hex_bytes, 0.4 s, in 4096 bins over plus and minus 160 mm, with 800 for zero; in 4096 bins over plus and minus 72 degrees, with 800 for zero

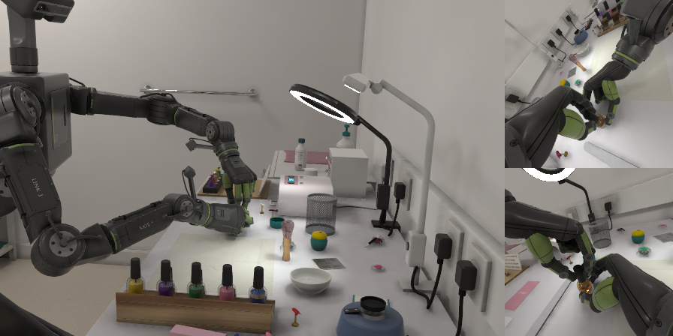R -33 437 1326, 15 58 80, 99 -14 -8, 23, tips 15 28 124, 24 68 126, 7 66 125, -10 43 56, -22 42 51. L -32 397 1336, 4 100 -3, -55 5 84, 8, tips 18 -36 124, 23 -61 126, 6 -57 124, -10 -43 56, -22 -41 51. Base. Camera 455, 1 21 98, 100 -3 0

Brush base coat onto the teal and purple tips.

800800800800800800E8C8008008008008008008008008008008008008008008007EE7F580B80182FB3EFFF800800800800800800800800800800800800800800800800800800
